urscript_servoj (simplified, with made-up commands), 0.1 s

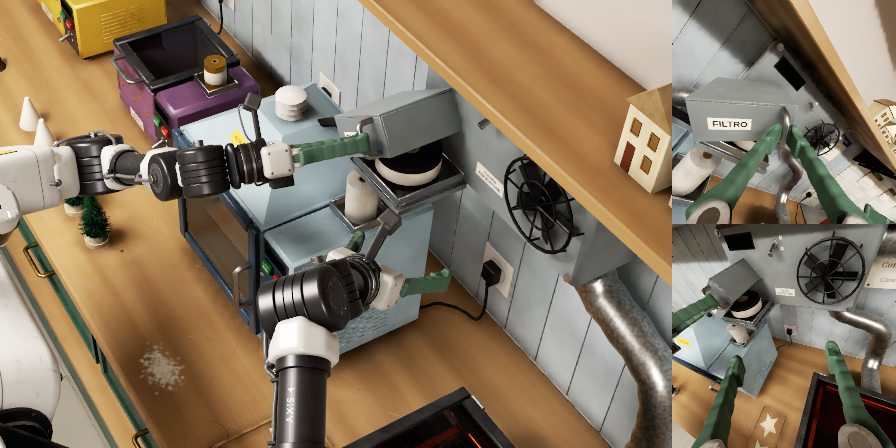R joints 147 54 -89 114 -60 -4 -52, 650 -232 526, 75 40 -53, 47 -88 0, 124. L joints 92 15 -57 108 7 -70 -95, 731 -1 540, 96 -27 3, -24 -78 58, 9. Torso joints 502. Camera -34 -1066 1650, 40 59 -70, 85 -53 4
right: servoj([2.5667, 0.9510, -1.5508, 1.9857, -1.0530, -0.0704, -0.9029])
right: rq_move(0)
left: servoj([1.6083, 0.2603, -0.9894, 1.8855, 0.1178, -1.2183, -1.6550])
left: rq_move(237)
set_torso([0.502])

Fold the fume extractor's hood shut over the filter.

right: servoj([2.5674, 0.9494, -1.5505, 1.9853, -1.0536, -0.0704, -0.9020])
left: servoj([1.6244, 0.2403, -1.0052, 1.8640, 0.0195, -1.2495, -1.7125])
left: rq_move(255)
